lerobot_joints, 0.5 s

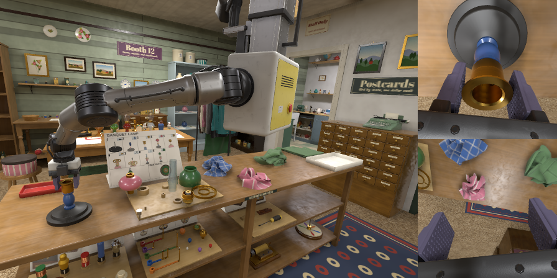R joints 164 76 -135 115 116 -109 37, 351 -435 587, 0 0 -100, 0 -100 0, 94. L joints 74 54 -106 62 96 -60 154, 556 516 133, 0 0 -100, -55 -83 0, 51. Torso joints 501. Base. Camera -319 811 524, 56 -80 -23, -81 -58 6
{"right_j1.pos": 164.3, "right_j2.pos": 76.2, "right_j3.pos": -135.0, "right_j4.pos": 115.1, "right_j5.pos": 115.5, "right_j6.pos": -109.2, "right_j7.pos": 36.6, "right_grip.pos": 100, "left_j1.pos": 74.3, "left_j2.pos": 54.4, "left_j3.pos": -106.2, "left_j4.pos": 61.8, "left_j5.pos": 95.8, "left_j6.pos": -60.4, "left_j7.pos": 153.6, "left_grip.pos": 55, "t1.pos": 501.2, "forward.pos": 0.0, "left.pos": 0.0, "turn_left.pos": 0.0}

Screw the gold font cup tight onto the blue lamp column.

{"right_j1.pos": 164.4, "right_j2.pos": 76.1, "right_j3.pos": -134.9, "right_j4.pos": 115.0, "right_j5.pos": 115.6, "right_j6.pos": -109.3, "right_j7.pos": 36.6, "right_grip.pos": 100, "left_j1.pos": 74.2, "left_j2.pos": 54.4, "left_j3.pos": -106.1, "left_j4.pos": 61.9, "left_j5.pos": 95.6, "left_j6.pos": -60.4, "left_j7.pos": 113.5, "left_grip.pos": 45, "t1.pos": 500.3, "forward.pos": -0.1, "left.pos": -0.2, "turn_left.pos": 0.0}
